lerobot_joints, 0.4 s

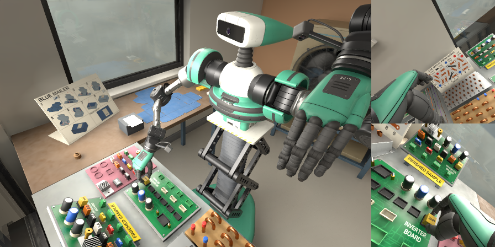R joints 33 46 -54 113 22 -68 58, 470 -136 37, -1 7 -100, 100 2 -1, 8, tips 15 31 125, 16 64 126, 6 44 69, -10 41 61, -21 40 55. L joints 116 70 -61 92 85 -105 21, 438 388 539, 0 0 -100, -100 0 0, 96, tips 15 12 123, 21 -106 124, 4 -106 125, -13 -107 122, -28 -104 102. Torso joints 307. Base. Camera 775 449 783, -56 -60 -57, -73 69 0
{"right_j1.pos": 33.4, "right_j2.pos": 46.0, "right_j3.pos": -54.2, "right_j4.pos": 113.0, "right_j5.pos": 22.0, "right_j6.pos": -67.8, "right_j7.pos": 58.4, "right_grip.pos": 8, "right_thumb_x.pos": 15.2, "right_thumb_y.pos": 31.1, "right_thumb_z.pos": 125.0, "right_index_x.pos": 15.7, "right_index_y.pos": 64.0, "right_index_z.pos": 125.6, "right_middle_x.pos": 6.1, "right_middle_y.pos": 43.6, "right_middle_z.pos": 68.9, "right_ring_x.pos": -9.9, "right_ring_y.pos": 40.9, "right_ring_z.pos": 61.1, "right_little_x.pos": -21.3, "right_little_y.pos": 40.3, "right_little_z.pos": 55.1, "left_j1.pos": 115.7, "left_j2.pos": 69.6, "left_j3.pos": -60.5, "left_j4.pos": 92.0, "left_j5.pos": 85.2, "left_j6.pos": -105.5, "left_j7.pos": 20.5, "left_grip.pos": 100, "left_thumb_x.pos": 15.1, "left_thumb_y.pos": 12.0, "left_thumb_z.pos": 123.1, "left_index_x.pos": 21.1, "left_index_y.pos": -105.7, "left_index_z.pos": 124.2, "left_middle_x.pos": 4.0, "left_middle_y.pos": -106.2, "left_middle_z.pos": 125.3, "left_ring_x.pos": -12.5, "left_ring_y.pos": -106.9, "left_ring_z.pos": 121.5, "left_little_x.pos": -28.1, "left_little_y.pos": -104.4, "left_little_z.pos": 102.2, "t1.pos": 307.2, "forward.pos": 0.0, "left.pos": 0.0, "turn_left.pos": 0.0}

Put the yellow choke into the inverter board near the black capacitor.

{"right_j1.pos": 33.3, "right_j2.pos": 46.0, "right_j3.pos": -54.2, "right_j4.pos": 112.9, "right_j5.pos": 21.8, "right_j6.pos": -67.6, "right_j7.pos": 58.5, "right_grip.pos": 8, "right_thumb_x.pos": 14.7, "right_thumb_y.pos": 30.5, "right_thumb_z.pos": 125.0, "right_index_x.pos": 15.7, "right_index_y.pos": 64.0, "right_index_z.pos": 125.6, "right_middle_x.pos": 6.1, "right_middle_y.pos": 43.5, "right_middle_z.pos": 69.1, "right_ring_x.pos": -10.0, "right_ring_y.pos": 40.7, "right_ring_z.pos": 61.4, "right_little_x.pos": -20.9, "right_little_y.pos": 40.2, "right_little_z.pos": 54.9, "left_j1.pos": 115.6, "left_j2.pos": 69.6, "left_j3.pos": -60.5, "left_j4.pos": 92.0, "left_j5.pos": 85.2, "left_j6.pos": -105.4, "left_j7.pos": 20.5, "left_grip.pos": 100, "left_thumb_x.pos": 15.1, "left_thumb_y.pos": 12.0, "left_thumb_z.pos": 123.1, "left_index_x.pos": 21.1, "left_index_y.pos": -105.7, "left_index_z.pos": 124.2, "left_middle_x.pos": 4.0, "left_middle_y.pos": -106.2, "left_middle_z.pos": 125.3, "left_ring_x.pos": -12.5, "left_ring_y.pos": -106.9, "left_ring_z.pos": 121.5, "left_little_x.pos": -28.1, "left_little_y.pos": -104.4, "left_little_z.pos": 102.2, "t1.pos": 307.2, "forward.pos": -0.1, "left.pos": 0.1, "turn_left.pos": 0.0}
